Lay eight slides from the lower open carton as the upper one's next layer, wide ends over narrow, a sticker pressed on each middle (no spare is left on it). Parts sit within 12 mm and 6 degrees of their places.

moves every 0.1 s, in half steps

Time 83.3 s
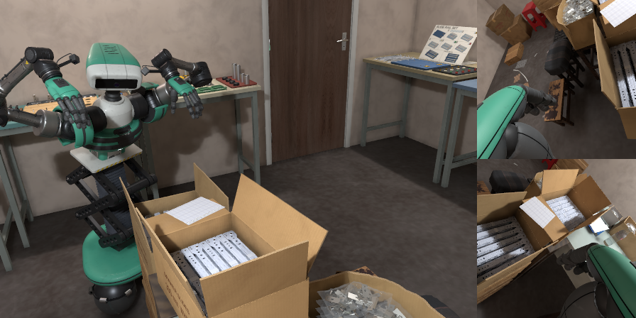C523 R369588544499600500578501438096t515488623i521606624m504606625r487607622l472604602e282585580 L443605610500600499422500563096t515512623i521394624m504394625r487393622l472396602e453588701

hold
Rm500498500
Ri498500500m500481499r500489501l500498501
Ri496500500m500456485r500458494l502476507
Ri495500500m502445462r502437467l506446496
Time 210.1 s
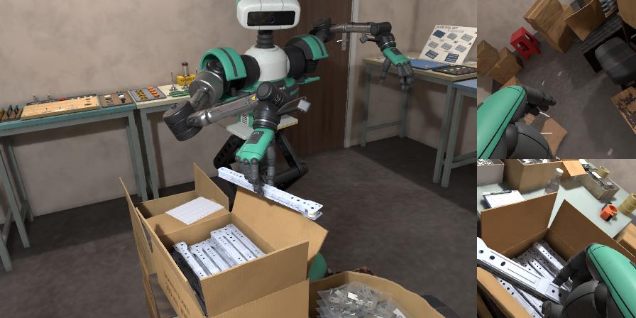C523 R511607453516598486434500425008t516532624i515565625m507545563r489543556l478542551e455587528 L646592627500600500456500590096t515512623i521394624m504394625r487393622l472396602e598550724

hold
hold
hold
hold
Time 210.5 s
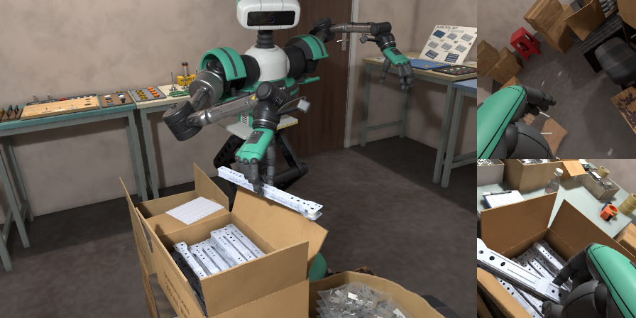C523 R511607453516598486434500425008t516532624i515565625m507545563r489543556l478542551e455587528 L646592627500600500456500590096t515512623i521394624m504394625r487393622l472396602e598550724

hold
R473518491500508500500t504538480
R445542476500518500500
R422562464500526500500
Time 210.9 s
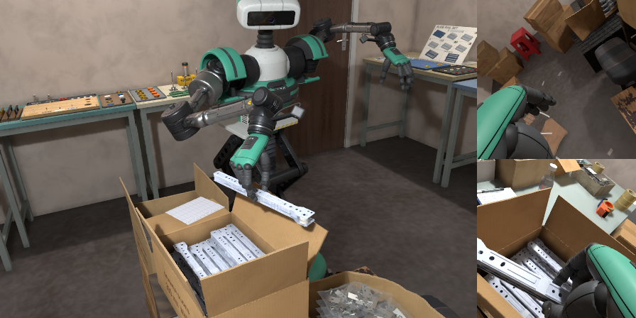C523 R506611451515598485430500429008t516532624i515565625m507545563r489543556l478542551e453588529 L646592627500600500456500590096t515512623i521394624m504394625r487393622l472396602e598550724

R409570459500528500500
R406578460500530500500
R413580465497528501500
R439576475497520501500
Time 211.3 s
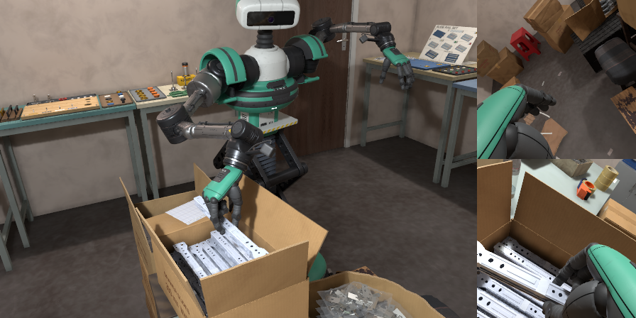C523 R487628442512598483417500445008t515532624i515565625m507545563r489543556l478542551e449591531 L646592627500600500456500590096t515512623i521394624m504394625r487393622l472396602e598550724

R463566485500512500500
R485540494500504500500
hold
hold
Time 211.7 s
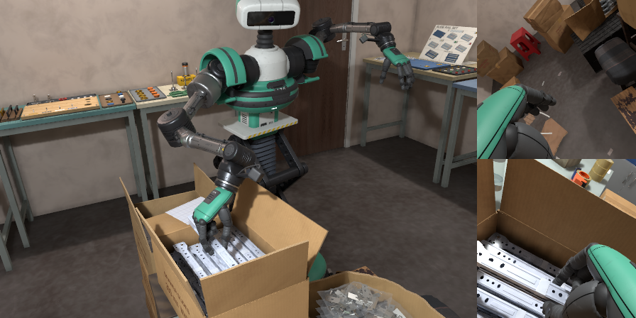C523 R482638440511598482414500449008t515532624i515565625m507545563r489543556l478542551e449594532 L646592627500600500456500590096t515512623i521394624m504394625r487393622l472396602e598550724

hold
hold
hold
hold
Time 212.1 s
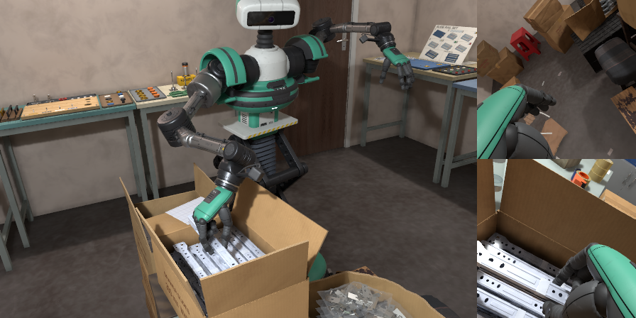C523 R482638440511598482414500449008t515532624i515565625m507545563r489543556l478542551e449593532 L646592627500600500456500590096t515512623i521394624m504394625r487393622l472396602e598550724

R503496499
hold
hold
hold
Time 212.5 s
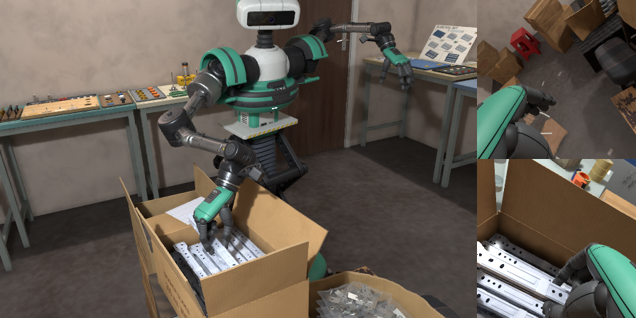C523 R482637440511598482414500449008t515532624i515565625m507545563r489543556l478542551e449594532 L646592627500600500456500590096t515512623i521394624m504394625r487393622l472396602e598550724

R502522501e500500500
R503548499498500499500
R501558498
R503552499498500499500
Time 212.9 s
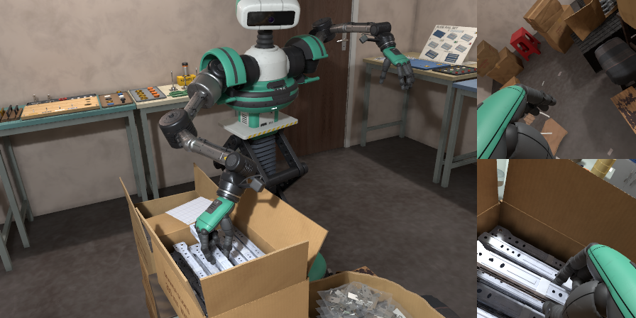C523 R482644440511598481414500449008t515532624i515565625m507545563r489543556l478542551e450595532 L646592627500600500456500590096t515512623i521394624m504394625r487393622l472396602e598550724

R500544500
R499536502
R499518502
hold
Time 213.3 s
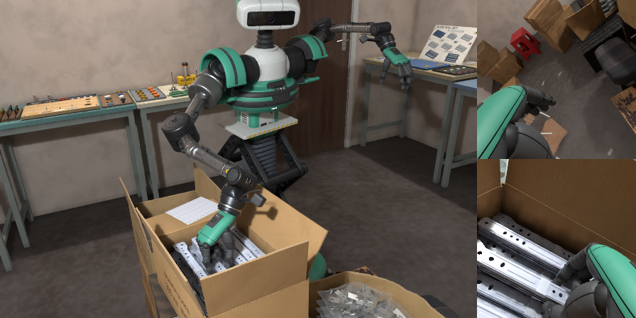C523 R483654439511597481414500449008t515532624i515565625m507545563r489543556l478542551e451598533 L646592627500600500456500590096t515512623i521394624m504394625r487393622l472396602e598550724

hold
R500498500t504530487i506470487
Rt501511497i502489497
Rt500499500i500501500
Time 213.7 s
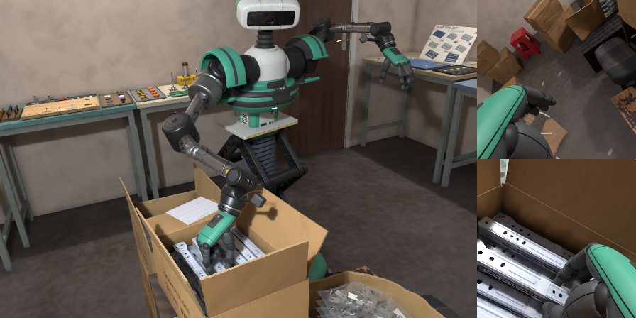C523 R483654439511597481414500449010t515531624i515566625m507545563r489543556l478542551e452598533 L646592627500600500456500590096t515512623i521394624m504394625r487393622l472396602e598550724

Rt500499500i500501500
Rt500499500i500502500
Rt500499500i500502500
hold
R500498500t500499499
R496496499i500499500
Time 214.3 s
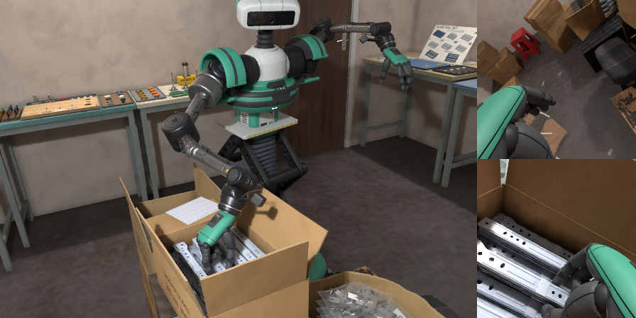C523 R483653439511597481414500449014t515528624i515569625m507545563r489543556l478542551e451598533 L646592627500600500456500590096t515512623i521394624m504394625r487393622l472396602e598550724

R486494492502500501500i500497500
R473492482
R464494477501500503500
R464496477498500506500t501502500
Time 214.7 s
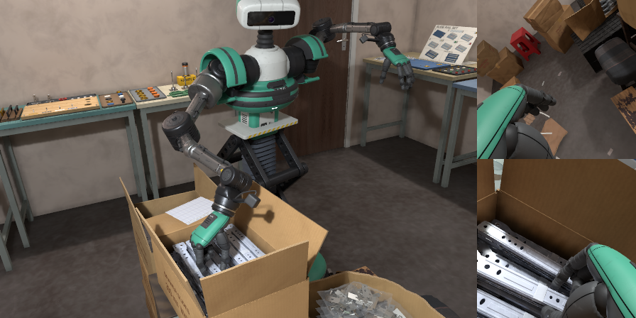C523 R478652436511598482414500449014t515526623i515565625m507545563r489543556l478542551e452597532 L646592627500600500456500590096t515512623i521394624m504394625r487393622l472396602e598550724

R476498486493500512500
R490498494488500519500t501503500i500501500
R498496499487500523500
R498496499487500523500t500503500
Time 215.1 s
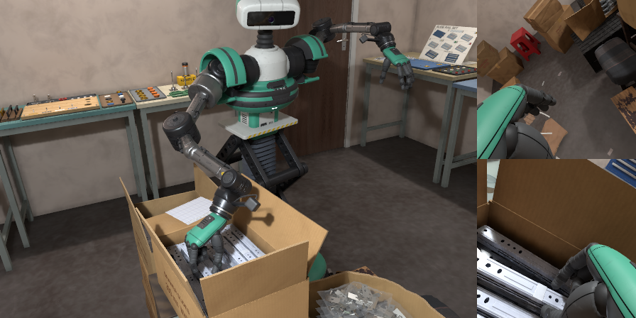C523 R474651434499597475415486449013t515527624i515566625m507545563r489543556l478542551e452598532 L646592627500600500456500590096t515512623i521394624m504394625r487393622l472396602e598550724

R496496499487502521500
R491498494488502519500t500503499
R481498488493500512500
R470500484t500503498
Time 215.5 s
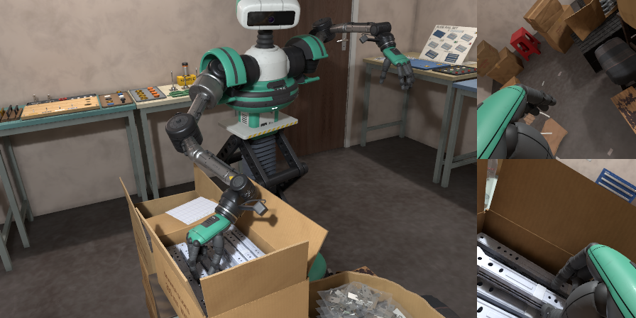C523 R472651433487594468418471451011t516528623i515565624m507545563r489543556l478542551e454599532 L646592627500600500456500590096t515512623i521394624m504394625r487393622l472396602e598550724

R475500488
R489500496
Rt500503499
Rt500504499
R500496500
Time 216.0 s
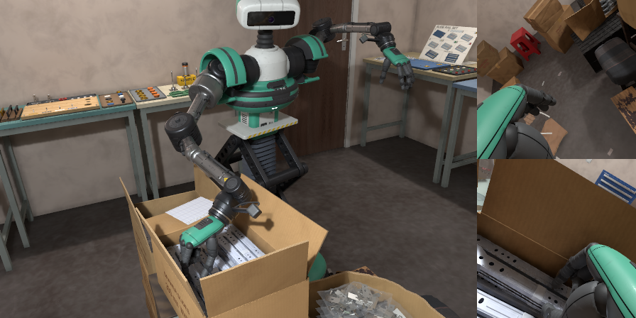C523 R469651431486594468418471451012t516529622i515566625m507545563r489543556l478542551e453598532 L646592627500600500456500590096t515512623i521394624m504394625r487393622l472396602e598550724

R500476500t500504499
R504450501t500504499e486478497
R516424509498500499500t500501500m500500501r500500501l500500501e482472497
R530406516496498499500t500494502i500501500m500499505r500499502l501498503e479470498
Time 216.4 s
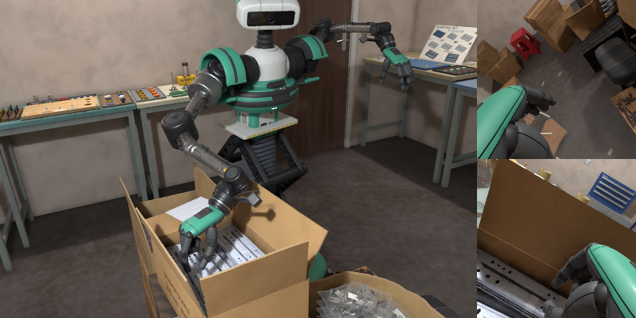C523 R470641432486593467418471451008t516532622i515566625m507545563r489543556l478542551e451595532 L646592627500600500456500590096t515512623i521394624m504394625r487393622l472396602e598550724

R543400526493492495500m500500506r500498506l501497504
R554402532489488489500t500494502i500502500m500497506r500499504l500499504
R562410538484484485500m500498504l500500502
R564418539483482483500m499500505r500500502l500500502
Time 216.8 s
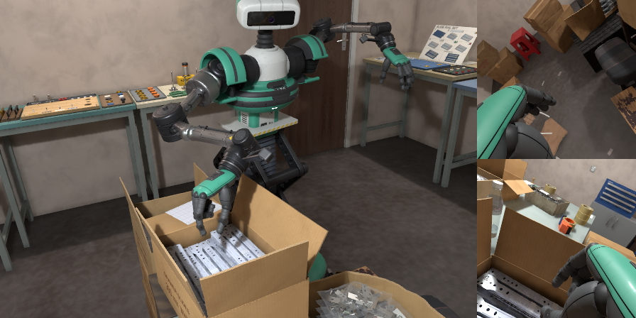C523 R481621438495591459420472447015t515525624i515568625m507542570r490541561l478540556e444589533 L646592627500600500456500590096t515512623i521394624m504394625r487393622l472396602e598550724

R555432535487482484500
R543448526490486487500m500500502r500500502l501500502
R524472514494492493500m500500502r500500502l501500502
Rr500500502
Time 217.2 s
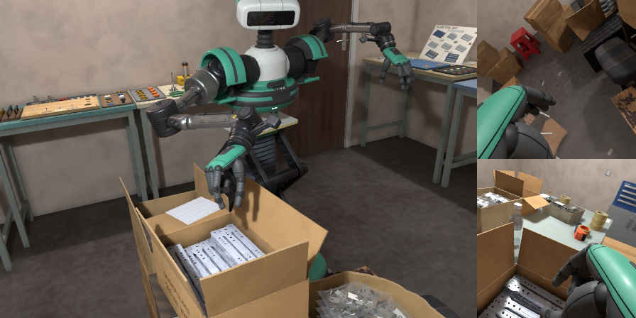C523 R491610443507587452423474442016t515525624i515569625m506543573r490541564l478540558e441587535 L646592627500600500456500590096t515512623i521394624m504394625r487393622l472396602e598550724

Rm500501501r500500502l500500502
R500500500
Rr500499501
B497501493
B491502481
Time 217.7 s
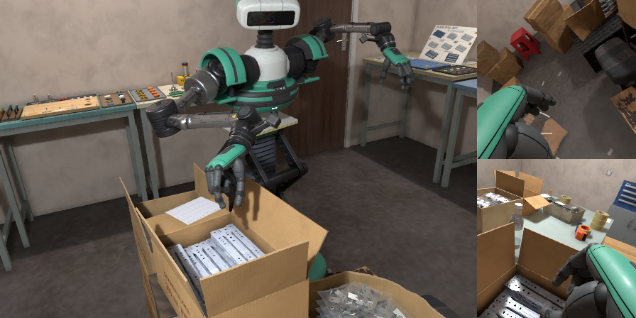C523 R490610444507587452423474442016t515525624i515569625m506543574r490540566l478539560e440587536 L646592626500600500457500590096t515512623i521394624m504394625r487393622l472396602e598550724

B483504467
R496496505499500497500 B477507454
B472509443
B468510434
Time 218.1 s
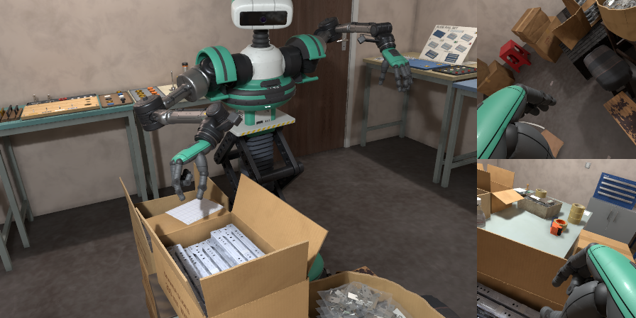C523 R462610458502587451416475452016t515525624i515569625m506544574r490540566l478539560e425587555 L641592619500600500469500595096t515512623i521394624m504394625r487393622l472396602e606550722

B464511428
B463512424
B462512423
B463511425
